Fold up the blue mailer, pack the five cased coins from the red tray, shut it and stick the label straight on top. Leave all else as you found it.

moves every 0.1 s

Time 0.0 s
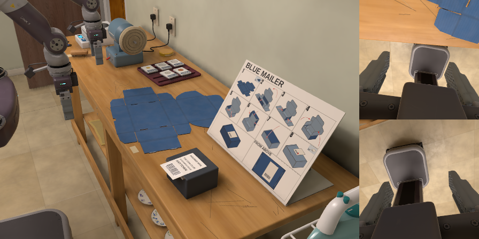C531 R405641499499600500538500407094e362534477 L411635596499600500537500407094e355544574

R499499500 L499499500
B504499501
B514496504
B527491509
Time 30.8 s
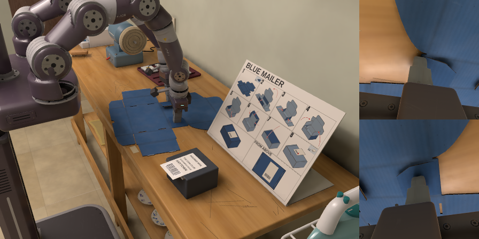C531 R493677544495598519527519406000e468559516 L486679588507598482537481409000e435573585

L508499518501492500500
L508499517500493500500
L506499514500495499500
R500502500 L504499510500496499500
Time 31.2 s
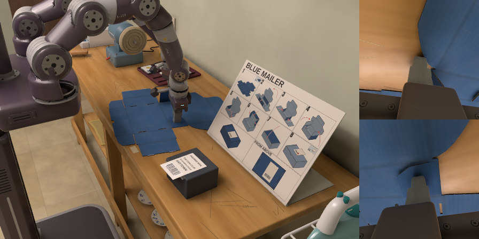C531 R493677544495598519527519406000e468559516 L489679596509598483546481413000e435576589

R503502504500498500500 L501499505
R507502509500497500500
R512502515500495500500
R516502520500493499500
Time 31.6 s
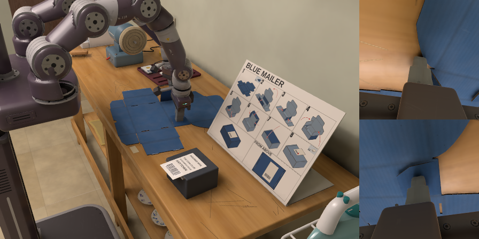C531 R495677546494598518530519407000e468562518 L490679597509598483547481414000e435577590

R518502522500493499500
R517502523500493499500
R517502524501493499500
R516502524502493500500
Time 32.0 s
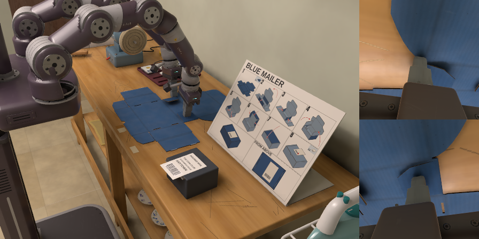C531 R503676557492598516541518411000e470568522 L490678597510598484547481414000e435576590

R513502519501494500500
R509502514501496499500
R504502509
hold
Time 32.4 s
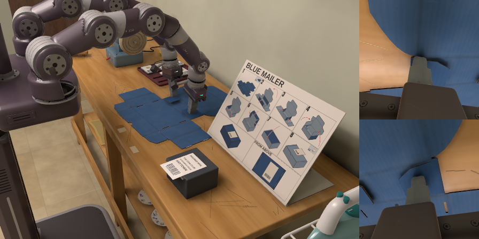C531 R507676562490598516547518414000e471574524 L490678597510598484547481414000e435576590

hold
R500503503
hold
hold
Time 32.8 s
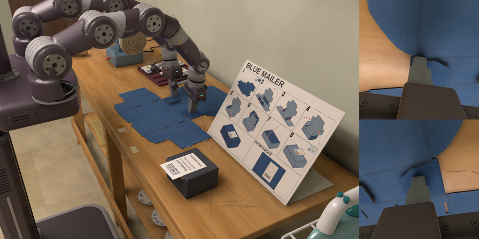C531 R507676562491598516547519414000e471574524 L490678597510598484547481414000e435576590

R500502503 L499503499
L500504499
R499502502501502499500 L501504499500502500500
R498502500501505500500 L503504499500505500500
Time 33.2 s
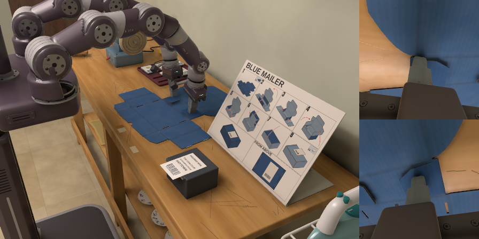C531 R507676562492598517545519413000e471574524 L490678597509598484546481413000e435577590

R497502499501506500500 L506504500500506500500
R496502498501506500500 L506504500500506500500
R495502497500506500500 L506504499500506500500
R495502497500506500500 L505504499500506499500
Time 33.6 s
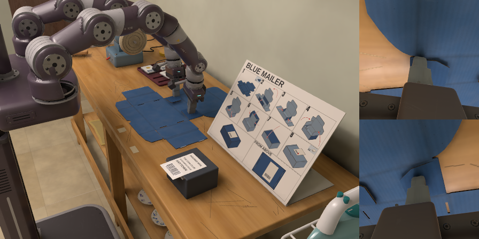C531 R507676561494598518537519409000e470571523 L492678598507598483538482409000e436580590

R496502499500504501500 L503504499
hold
hold
R498481500 L501482499
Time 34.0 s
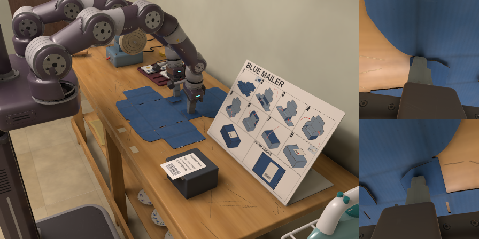C531 R506676561493598518535519408000e470571523 L493678598507598483536482408000e436581590

R498460499 L501460499
R499446498 L499445499
R495449494 L492446498
R490463481497499500500 L477460499501500502500
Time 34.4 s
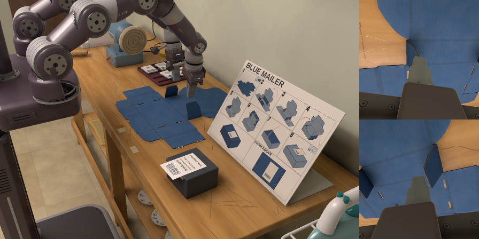C531 R506658560494598518535519408000e466556520 L492660597508598483536481409000e432565588

R484479466495497500500 L461478500502499505500
R480492457493496501500 L451492500504497506500
R477500453492496501500 L446500499505497507500
R477503452492497501500 L445503498505497507500
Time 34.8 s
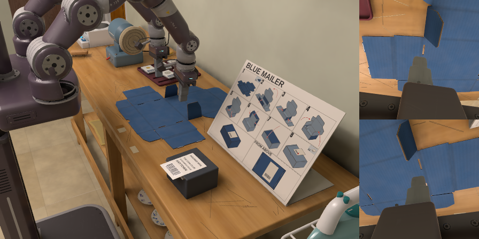C531 R498653544493599509539511409000e462545514 L474655597501599488540489409000e425550587

R477504452491497501500 L445504499505497507500
R477505452491496501500 L445505499505497507500
R476507453491496500500 L445507498505497507500
R474514459492496500500 L449515494505497507500
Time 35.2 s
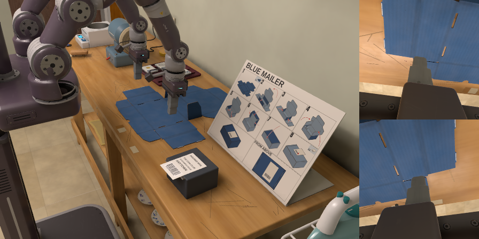C531 R487657522492600496544500410000e460540508 L448658596492600496545500411000e418542586

R472523466492496501500e507506501 L454524491504497507500e498502498
R471531473493497501500e511514507 L459532488504497506500
R473534479494498500500e506510505 L466533487504498505500e513517497
R482523488e505516506 L478521490e509511498
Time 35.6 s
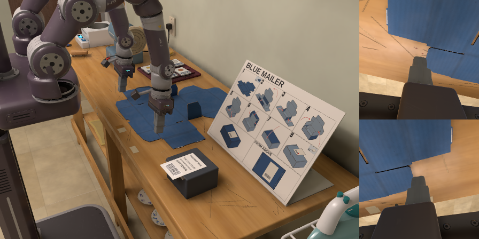C531 R477668511492599487547493412000e463546509 L433670592485599501548508413000e420547584

L492506496
R498499499
hold
R499501500 L499501500
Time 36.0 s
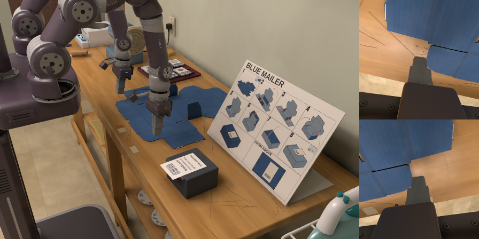C531 R476670510492599486548492412000e463547510 L432671591484599501548509413000e421548584

R499511498 L498510501
R499519495 L497519501
R499517497 L498518500
R498511500 L499511498
